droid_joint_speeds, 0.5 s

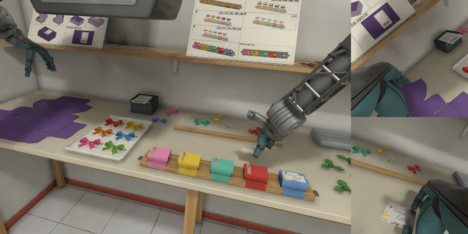R joints -54 84 -22 113 -56 -28 148, 215 -406 62, 1 22 -98, 99 -13 -2, 22, tips 17 21 107, 17 72 108, 6 45 63, -10 43 56. L joints -61 0 58 137 72 -63 -42, 145 475 248, 1 -1 -100, -100 2 -1, 96, tips 15 12 123, 21 -106 124, 4 -106 125, -13 -107 122. Torso joints 527. Base. Camera -491 -363 476, 85 32 -41, 37 -93 5

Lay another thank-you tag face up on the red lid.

[0.02, 0.25, -0.45, -0.13, -0.95, -0.23, 0.72, 0.93, 0.000, -0.006, 0.002, -0.001, 0.004, 0.000, 0.000, 0.000, 0.000, 0.000, 0.000, 0.000, 0.00, 0.00, 0.00, 0.00, 0.00, 0.00, 0.00, 0.00, 0.000, 0.000, 0.000, 0.000, 0.000, 0.000, 0.000, 0.000, 0.000, 0.000, 0.000, 0.000, -0.001, 0.000, 0.000, 0.000]
